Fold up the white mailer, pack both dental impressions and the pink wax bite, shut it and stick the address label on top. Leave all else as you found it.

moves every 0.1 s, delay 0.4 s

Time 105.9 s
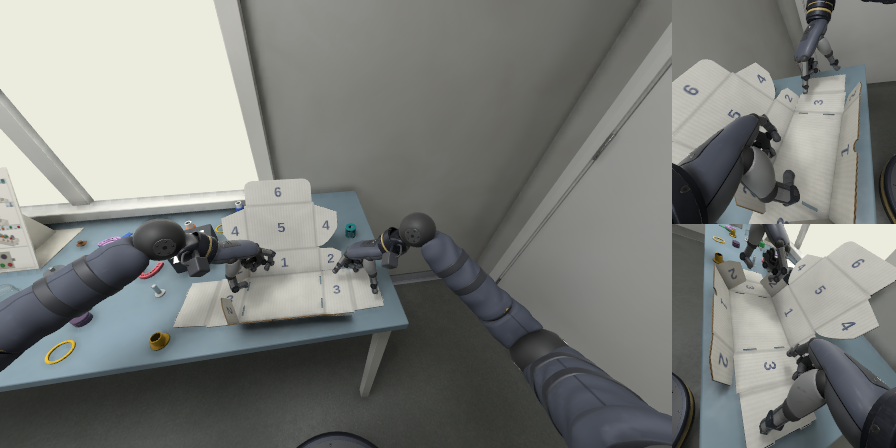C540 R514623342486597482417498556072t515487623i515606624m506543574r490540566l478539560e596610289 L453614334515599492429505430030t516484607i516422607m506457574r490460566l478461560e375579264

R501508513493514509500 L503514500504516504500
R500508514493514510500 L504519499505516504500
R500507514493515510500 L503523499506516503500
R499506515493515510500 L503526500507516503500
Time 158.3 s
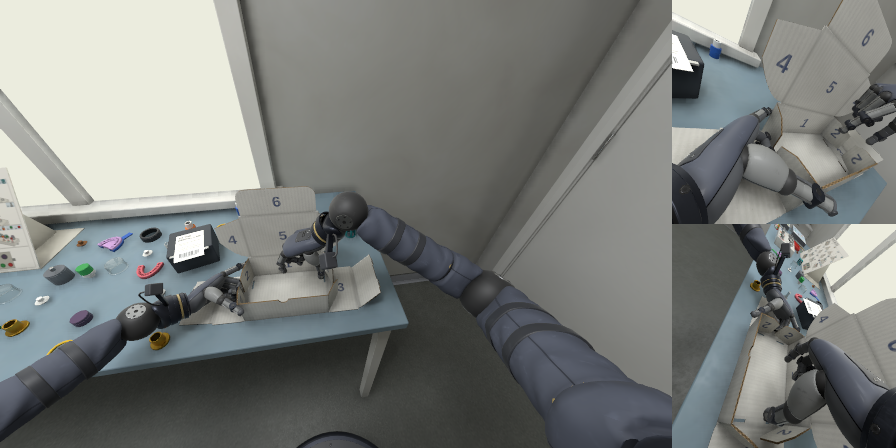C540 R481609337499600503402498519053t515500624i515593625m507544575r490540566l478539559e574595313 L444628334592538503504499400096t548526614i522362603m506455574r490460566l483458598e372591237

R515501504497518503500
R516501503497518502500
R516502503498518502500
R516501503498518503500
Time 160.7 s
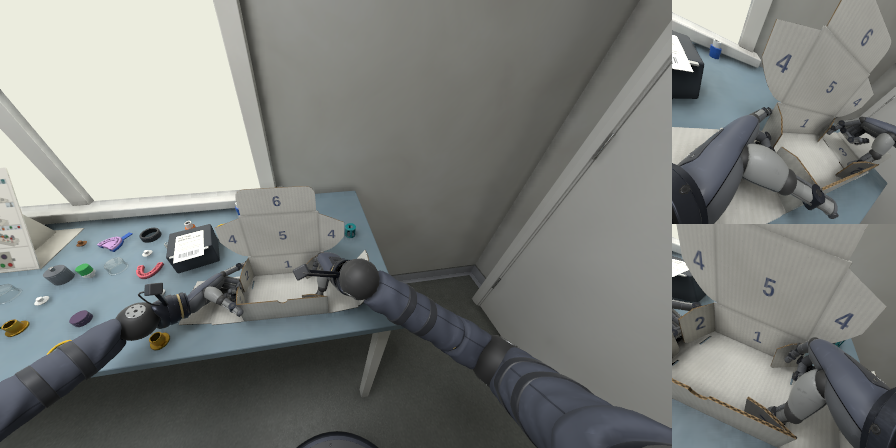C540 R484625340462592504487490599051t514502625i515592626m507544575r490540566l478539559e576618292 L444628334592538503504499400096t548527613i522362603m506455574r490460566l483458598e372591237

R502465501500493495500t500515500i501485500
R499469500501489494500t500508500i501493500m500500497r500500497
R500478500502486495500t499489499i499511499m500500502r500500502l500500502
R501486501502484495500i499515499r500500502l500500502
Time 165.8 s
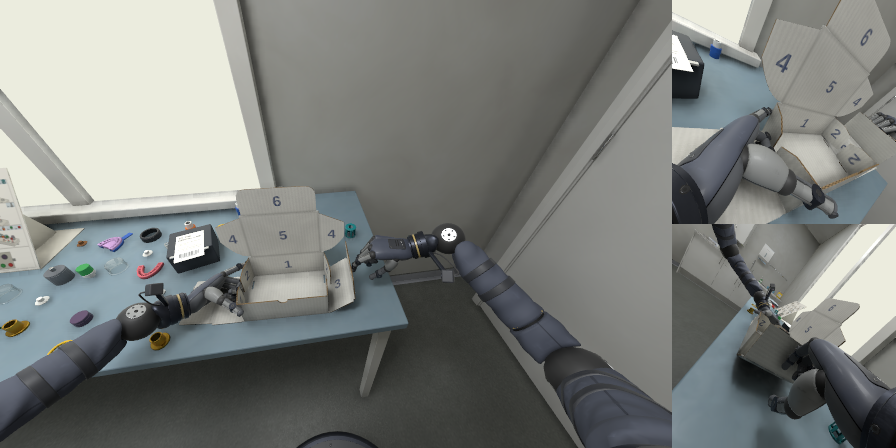C540 R518619345449586501414449501028t515517625i515576625m507544575r490540566l478539560e604609283 L444628334592538503504499400096t548527613i522362603m506455574r490460566l483458598e372591237

R470498498
R471501499500500499500
R472503499500499498500
R476505500500498495500i500502501
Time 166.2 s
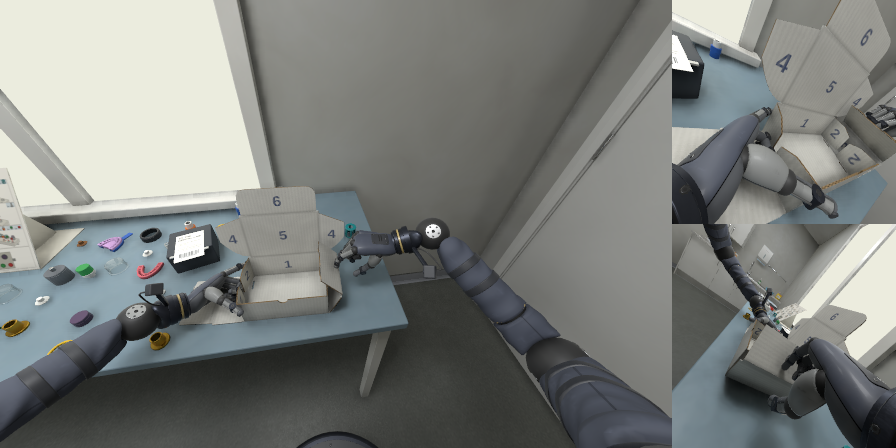C540 R507614343449586501414449502028t515517625i515576625m507544575r490540566l478539560e599609287 L444628334592538503504499400096t548527613i522362602m506455574r490460566l483458598e372591237

R480506501500498492500i499502501
R486505502500496488500
R491503502500495486500
R496501501500497490500i500499500
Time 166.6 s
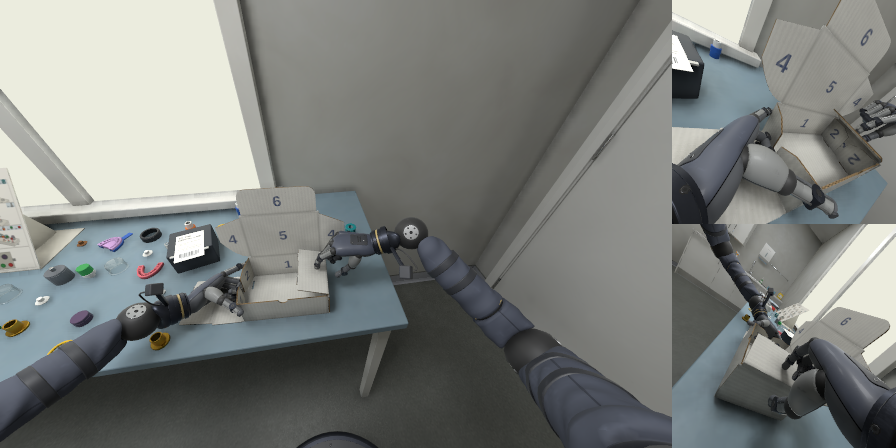C540 R494615342452588500412452500029t515517625i515577625m507544575r490540566l478539560e590610293 L444628334592538503504499400096t548527613i522362602m506455574r490460566l483458598e372591237

R499501501
Rt500501499
Ri501498499
R499501501500500499500t500505499i501494499
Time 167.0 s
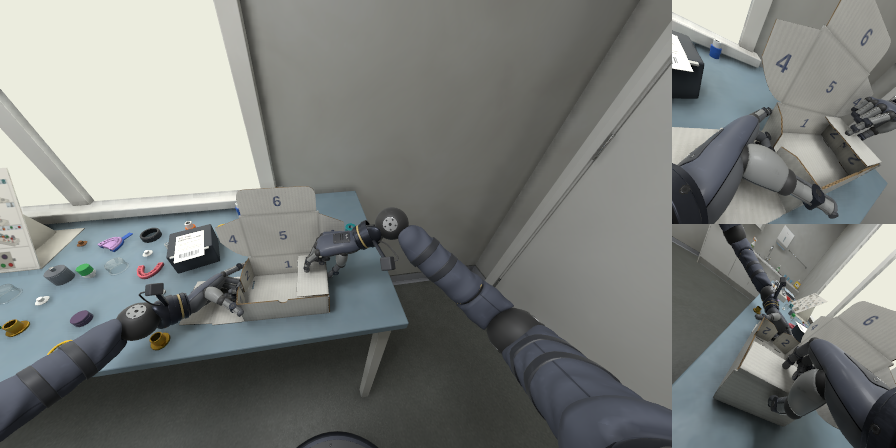C540 R490616342467594498406467495030t515516625i514579626m507544575r490540566l478539560e586606301 L444628334592538503504499400096t548527613i522362603m506455574r490460566l483458598e372591237

R500503501500500497500t499500500
R500504501501500494500
R501505502501499493500t500499500i500495500
R501505502500499493500
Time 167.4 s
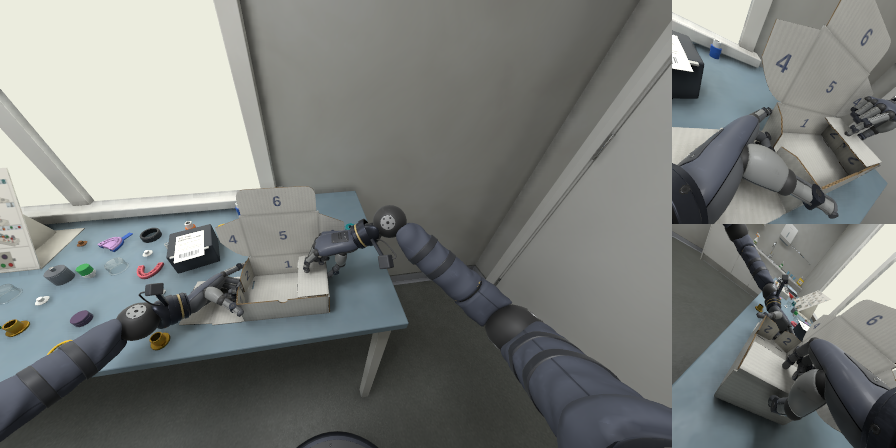C540 R490616342468595498405468495029t515517624i515577625m507544575r490540566l478539560e585605301 L444628334592538503504499400096t548527613i522362603m506455574r490460566l483458598e372591237

R501505502500500493500i500496500
R501505501500500494500t501507499i501495499m500500499r500500499l500500499
R501505501500500496500t501508499i501494499m500500498r500500498l501500498
R501505502500500497500t501508499i501494499m500500497r500500497
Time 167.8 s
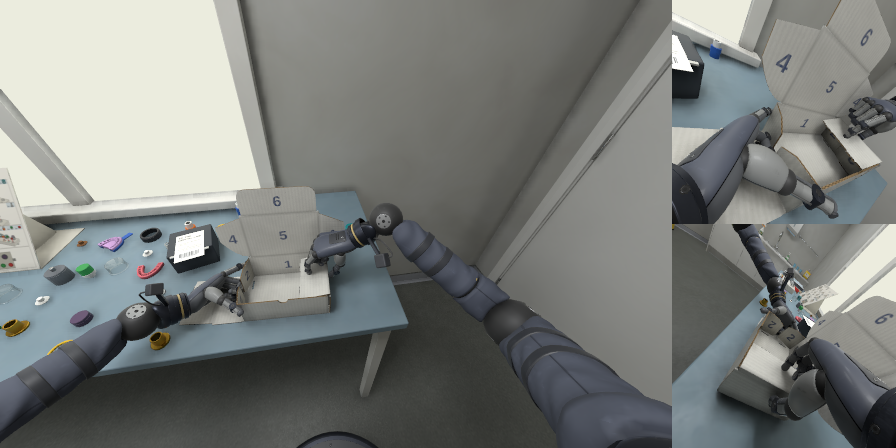C540 R491618343475597499403475494027t515516624i515574625m507544575r490540566l478539560e585604303 L444628334592538503504499400096t548527613i522362602m506455574r490460566l483458598e372592237

R501504502i500494499l500500498
R501505501500500499500t500505500i500494499m500500498
R502505501i500494499
R502504501r500501499
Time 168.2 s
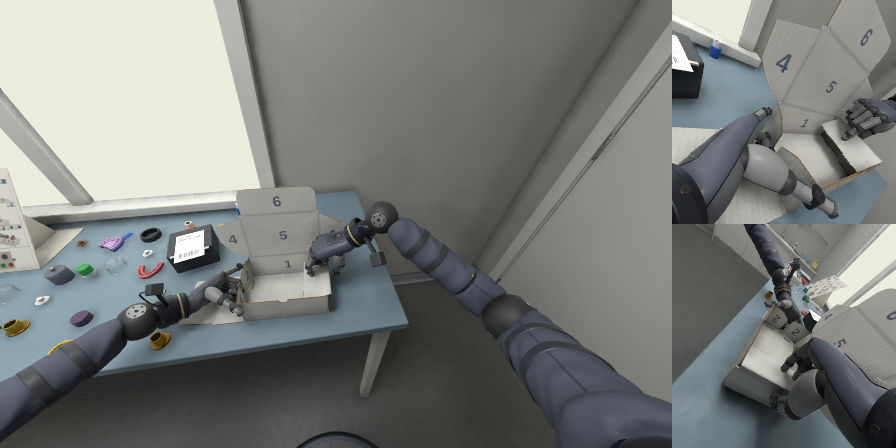C540 R491619343483598499402483494021t515521624i516571625m507544573r490540564l479539558e584602305 L444628334592538503504499400096t548527613i522362602m506455574r490460566l483458598e372592237

R503504502499500502500i501494499
R504504502499500504500i501493499
R504504502500500505500
R505504502500500505500
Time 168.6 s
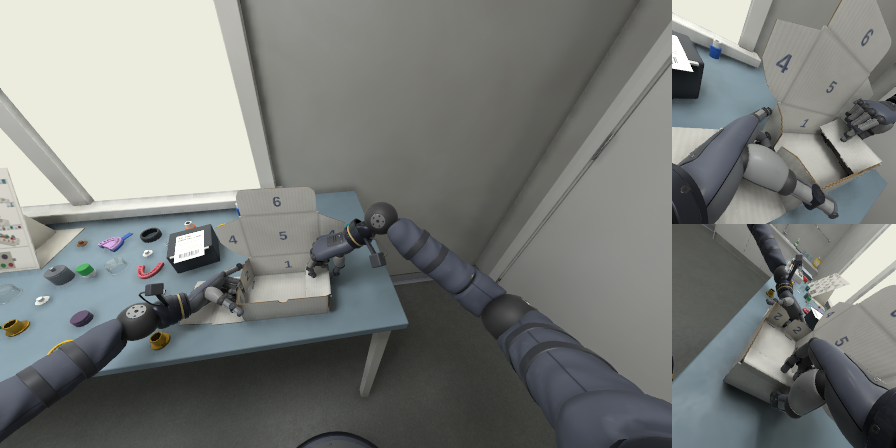C540 R492620343483599499402483494018t515524624i515570625m507544571r490540563l478539557e584602305 L444628334592538503504499400096t548527613i522362603m506455574r490460566l483458598e373592237

R505504502500500505500
R505504502499500506500t500502500i501493499
R505504502499500506500
R505504502500500505500
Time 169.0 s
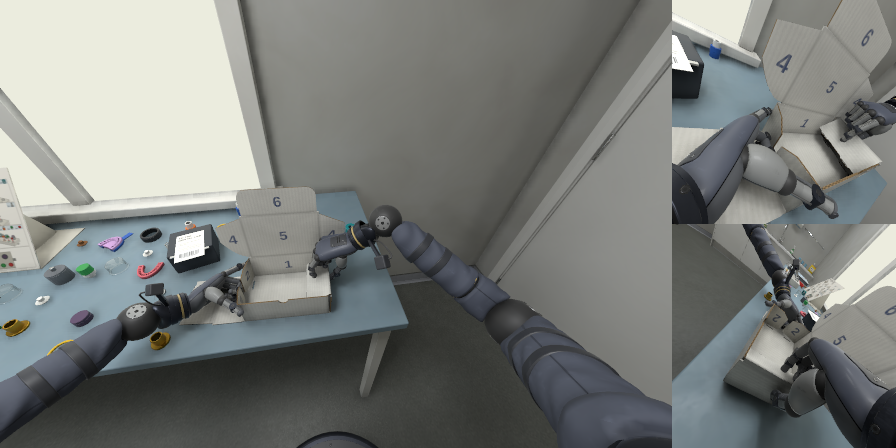C540 R493621343477597499403476494017t515525624i515571625m507544571r490541562l478539557e586604302 L444628334592538503504499400096t548527613i522362603m506455574r490460566l483458598e373592237

R504504502500499504500
R504504502499498503500
R503505502499498503500
R503506501500499503500
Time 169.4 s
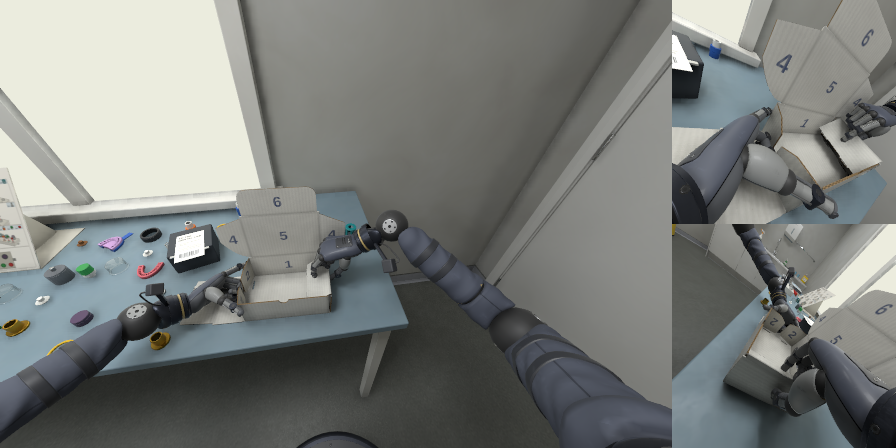C540 R493621343469595498405469494017t516527624i515572626m507544571r490541562l478539557e587606300 L444628334592538503504499400096t548527613i522362603m506455574r490460566l483458598e373592237

R503507501
R503508501 Ll496500499
R503510501499499500500 Ll495499499
R503512501
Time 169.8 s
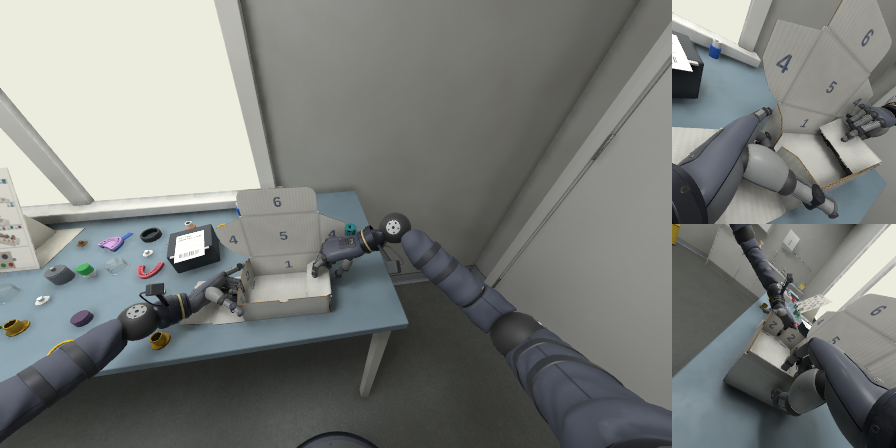C540 R494622343463593497407463491017t516527624i515573626m507544570r490541562l478539557e588608298 L444628334592538503504499400096t548527613i522362603m506455574r490460566l483458598e373592237

hold
L500507500498500499500l494498502
Ll493498503
hold
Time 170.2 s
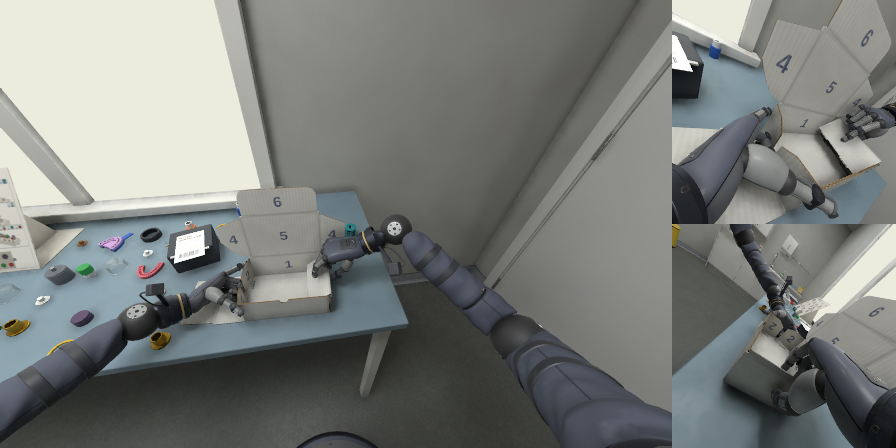C540 R494622344462592497408462490017t516527624i515573626m507545569r490541562l478539557e588608298 L444628334592538503504499400096t548527613i521362602m506455574r490460566l484458596e373592237

Rt500505501i504502500
Rt501512501i504497500m500499501 L500508500
Rt501512500i504494501
R502511501t500515499
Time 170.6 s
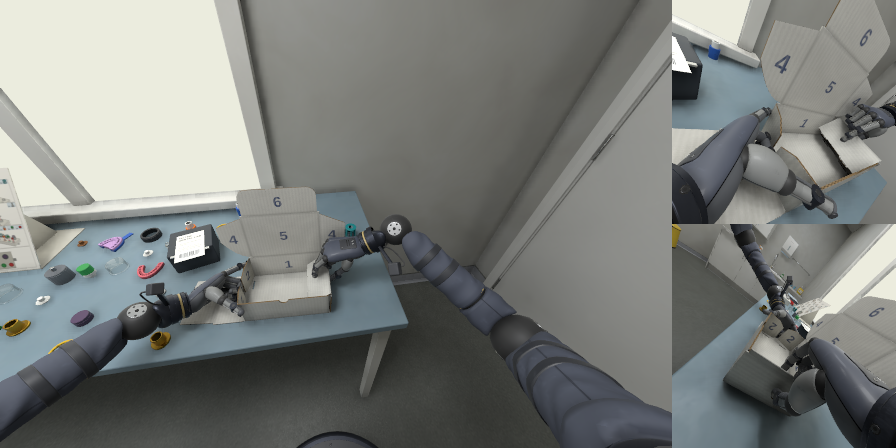C540 R494622344462592497408462490017t516527624i515573626m507545569r490541562l478539557e587608298 L444628334592539503504499400096t547527613i521361602m506455574r490460566l484457597e373592237

Rt501521495i502491500
Rt501524492
Rt500525492
Rt500524492i501493500
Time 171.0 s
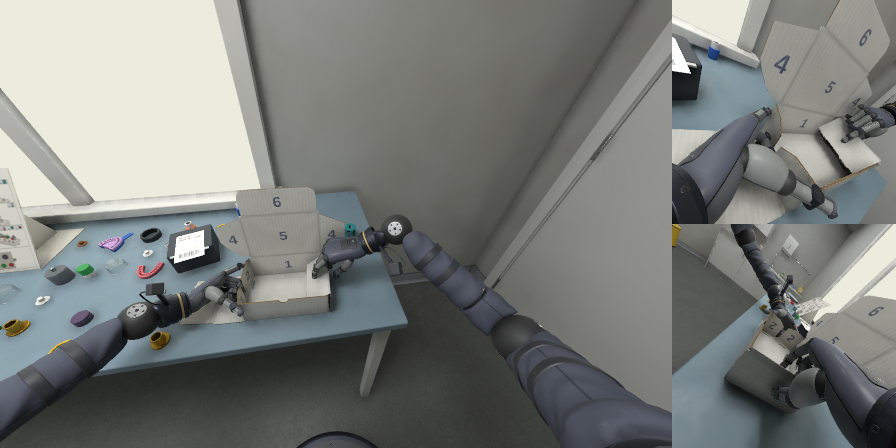C540 R494622344462593498408462490013t516533626i519576627m507545569r490541562l478539557e587608298 L444628334592539503504500400096t547527613i521361602m506455574r490460566l484456597e372592237

Rt499523491
hold
hold
Rt500507498i496486497m500498505r500499503l501500502
